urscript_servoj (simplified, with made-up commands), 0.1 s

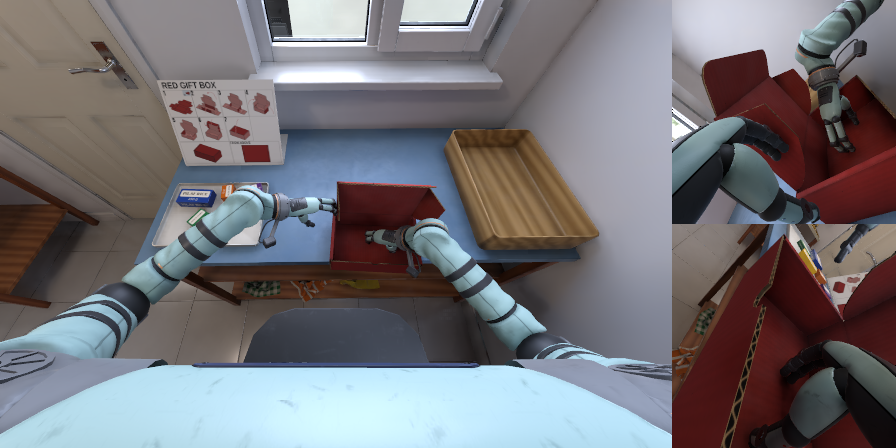R joints 8 30 -29 108 57 -68 -13, 384 -135 774, 15 -6 -99, 47 89 1, 60, tips 12 2 104, 17 75 105, 4 75 105. L joints 24 36 -37 108 85 -50 -22, 413 36 892, 14 -41 -90, -29 85 -43, 58, tips 12 -3 104, 17 -74 105, 3 -74 105. Torso joints 297. Base. Head 0 56. Camera 97 1 1409, 50 0 -87, 0 -100 0
right: servoj([0.1483, 0.5173, -0.5078, 1.8794, 0.9948, -1.1866, -0.2268])
right: rq_move(65)
right: set_thumb([0.012, 0.002, 0.104])
right: set_index([0.017, 0.075, 0.105])
right: set_middle([0.004, 0.075, 0.105])
left: servoj([0.4272, 0.6288, -0.6438, 1.8803, 1.4888, -0.8673, -0.3853])
left: rq_move(70)
left: set_thumb([0.012, -0.003, 0.104])
left: set_index([0.017, -0.074, 0.105])
left: set_middle([0.003, -0.074, 0.105])
set_torso([0.297])
set_base([0.000, 0.000, 0.0000])
set_head([0.0010, 0.9768])

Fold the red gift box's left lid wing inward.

right: servoj([0.1488, 0.5130, -0.5128, 1.8587, 0.9881, -1.1778, -0.2386])
right: rq_move(70)
right: set_thumb([0.013, 0.004, 0.104])
right: set_index([0.018, 0.075, 0.106])
left: servoj([0.4397, 0.6274, -0.6458, 1.8730, 1.4980, -0.8702, -0.3860])
left: rq_move(66)
left: set_thumb([0.012, -0.003, 0.105])
left: set_index([0.018, -0.076, 0.105])
left: set_middle([0.003, -0.075, 0.105])
